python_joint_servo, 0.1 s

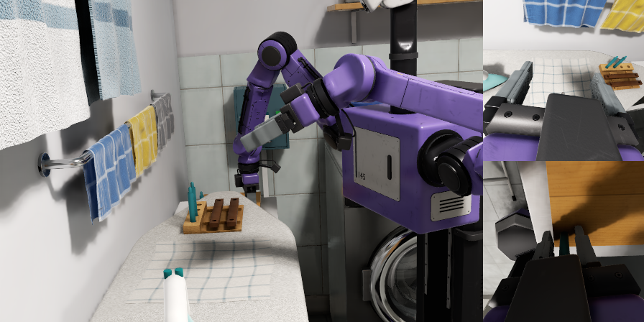R joints 150 13 -48 128 42 -30 -59, 276 -496 46, 1 0 -100, -23 -97 0, 36. L joints 162 73 51 124 -60 -53 32, 500 190 420, 72 -51 -47, -57 -82 0, 94. Torso joints 638. Base. Camera 852 1120 612, -32 -92 -23, -94 34 -7
right.servo_j([2.618, 0.226, -0.841, 2.242, 0.733, -0.518, -1.027])
right.gripper.move(0.036)
left.servo_j([2.827, 1.276, 0.896, 2.158, -1.045, -0.932, 0.562])
left.gripper.move(0.094)
torso.move(0.638)
base.move(0.000, 0.000, 0.000)

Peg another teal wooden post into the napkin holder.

right.servo_j([2.658, 0.159, -0.871, 2.258, 0.729, -0.592, -0.983])
left.servo_j([2.828, 1.281, 0.896, 2.160, -1.045, -0.934, 0.560])
